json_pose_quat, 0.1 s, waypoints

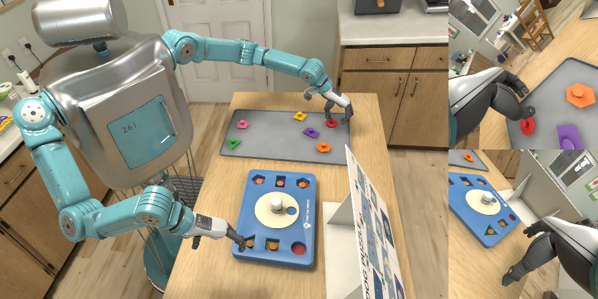R 542 -74 162, 0 0 -100, 70 71 0, 96, tips 15 -12 123, 21 106 124, 4 106 125. L 433 616 80, 0 0 -100, -87 -49 0, 32, tips 15 -23 124, 24 -70 125, 6 -70 125. Base. Camera 931 -263 883, -60 41 -68, 66 74 -14
{"right": {"position": [0.542, -0.074, 0.162], "rotation": [0.000, -0.379, -0.925, 0.000], "gripper": 0.096, "thumb": [0.015, -0.012, 0.123], "index": [0.021, 0.106, 0.124], "middle": [0.004, 0.106, 0.125]}, "left": {"position": [0.433, 0.616, 0.080], "rotation": [0.002, 0.865, -0.503, 0.000], "gripper": 0.032, "thumb": [0.015, -0.023, 0.124], "index": [0.024, -0.070, 0.125], "middle": [0.006, -0.070, 0.125]}, "base": [0.000, 0.000, 0.000]}

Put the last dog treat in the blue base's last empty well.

{"left": {"position": [0.410, 0.695, 0.058], "rotation": [0.002, 0.867, -0.499, 0.000]}}
